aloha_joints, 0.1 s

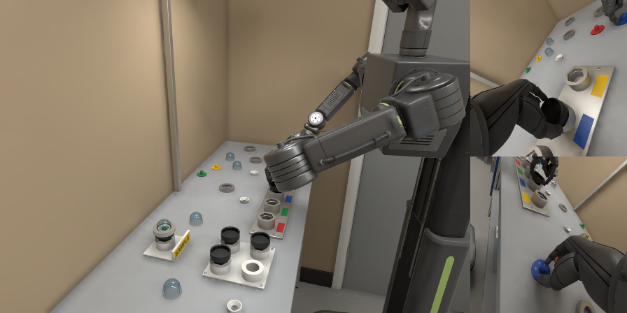R joints 71 102 -123 116 119 -11 -64, 281 -398 17, 0 0 -100, 80 61 0, 13, tips 13 21 105, 13 57 105, 5 37 62, -8 34 56, -18 33 50. L joints 65 14 -103 113 24 -70 75, 368 -100 54, 0 0 -100, -79 61 0, 29, tips 12 -10 104, 12 -66 105, 5 -38 53, -8 -36 47, -18 -35 42. Torso joints 806. Base. Camera 376 892 547, 13 -92 -37, -99 -14 1
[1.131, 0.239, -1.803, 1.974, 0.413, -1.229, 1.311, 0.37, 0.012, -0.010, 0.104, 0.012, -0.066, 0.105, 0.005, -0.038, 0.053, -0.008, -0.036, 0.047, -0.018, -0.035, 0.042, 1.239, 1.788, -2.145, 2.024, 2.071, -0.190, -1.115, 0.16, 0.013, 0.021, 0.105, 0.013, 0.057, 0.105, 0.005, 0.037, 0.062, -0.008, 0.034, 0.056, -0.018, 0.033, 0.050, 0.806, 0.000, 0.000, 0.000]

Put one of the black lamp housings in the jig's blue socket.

[1.130, 0.239, -1.803, 1.972, 0.412, -1.228, 1.311, 0.18, 0.012, -0.023, 0.103, 0.013, -0.055, 0.103, 0.005, -0.038, 0.053, -0.009, -0.035, 0.047, -0.018, -0.035, 0.042, 1.239, 1.788, -2.144, 2.025, 2.071, -0.190, -1.114, 0.14, 0.013, 0.024, 0.105, 0.013, 0.056, 0.105, 0.005, 0.037, 0.063, -0.008, 0.034, 0.056, -0.018, 0.033, 0.051, 0.806, 0.000, 0.000, 0.000]
